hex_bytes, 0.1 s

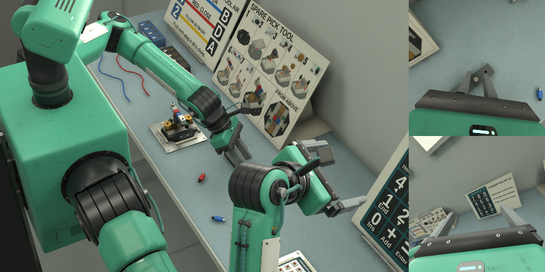R 216 765 814, 72 40 57, 46 34 -82, 110. L 87 1196 1333, 53 83 -18, -32 0 -95, 28. Base. Camera 2125, -1 64 77, 100 2 0

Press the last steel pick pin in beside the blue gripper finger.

8008008008008008000007DE7FC835800800800BDC800800800
